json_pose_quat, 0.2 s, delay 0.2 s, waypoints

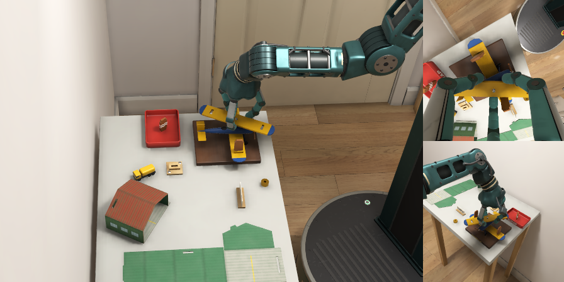R 461 -222 91, 0 0 -100, -18 98 0, 44, tips 0 -30 151, 24 14 151, -30 17 152. Base. Camera 1143 824 1362, -34 -58 -74, -88 47 4
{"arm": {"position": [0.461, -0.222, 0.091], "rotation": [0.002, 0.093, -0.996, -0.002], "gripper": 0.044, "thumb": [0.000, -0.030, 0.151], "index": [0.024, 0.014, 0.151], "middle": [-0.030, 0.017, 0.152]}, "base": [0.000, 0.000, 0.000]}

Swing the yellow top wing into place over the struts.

{"arm": {"position": [0.460, -0.222, 0.099], "rotation": [0.001, 0.069, -0.998, -0.002], "gripper": 0.029, "thumb": [0.000, -0.026, 0.150], "index": [0.017, 0.009, 0.148], "middle": [-0.019, 0.011, 0.149]}}
